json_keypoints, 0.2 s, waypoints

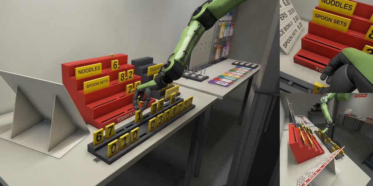R 187 -618 96, 33 -10 -94, -36 -93 -2, 14, tips 15 32 125, 24 61 126, 6 61 126, -10 40 66. Base. Camera 1074 -369 526, -90 -26 -36, -30 95 7
{"arm": {"points": [147.2, -605.7, 208.6, 192.7, -602.3, 96.3, 180.4, -634.2, 95.6], "thumb": [15.3, 31.8, 124.6], "index": [23.5, 60.9, 125.7], "middle": [6.5, 60.9, 125.7], "ring": [-9.8, 40.3, 66.0]}, "base": [0.0, 0.0, 0.000]}

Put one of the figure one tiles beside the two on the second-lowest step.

{"arm": {"points": [148.4, -605.4, 191.1, 192.5, -605.9, 78.7, 182.3, -629.6, 77.8], "thumb": [15.3, 36.4, 124.4], "index": [23.5, 54.9, 125.6], "middle": [6.5, 55.0, 125.7], "ring": [-9.8, 40.4, 65.8]}, "base": [-0.1, 0.0, 0.000]}
